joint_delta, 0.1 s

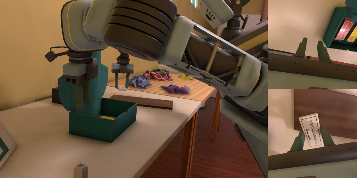R joints 137 42 -107 65 102 -86 81, 639 -372 869, 0 0 -100, -86 -50 0, 44. L joints 153 44 -112 96 -64 81 -133, 538 229 939, -1 -13 -99, 0 -99 13, 30. Torso joints 303. Base. Camera 197 850 1135, 28 -94 -21, -95 -30 6

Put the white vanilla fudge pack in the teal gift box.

R520530508637492500524498 L498500499501499498500500 T502 B500500500
